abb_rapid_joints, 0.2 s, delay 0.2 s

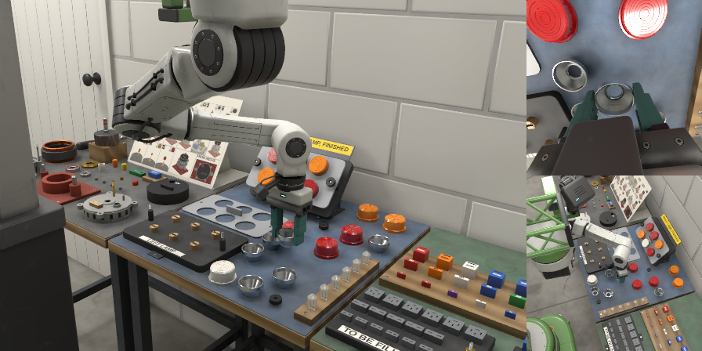R joints -85 67 114 116 -58 -81 -39, 626 105 67, 0 0 -100, 1 -100 0, 52. Torso joints 521. Base. Camera -262 -526 613, 73 58 -35, 63 -78 2
MoveAbsJ [-84.8,66.7,113.5,116.0,-58.4,-81.1,-39.0], vmax, fine, tool0;
g_MoveTo 52.1;
Set_torso [521.3];
Set_base [0.0,0.0,0.0];

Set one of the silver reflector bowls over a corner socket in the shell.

MoveAbsJ [-94.5,73.3,114.0,112.0,-64.8,-75.5,-24.8], vmax, fine, tool0;
g_MoveTo 47.2;
Set_base [0.1,-0.1,0.0];
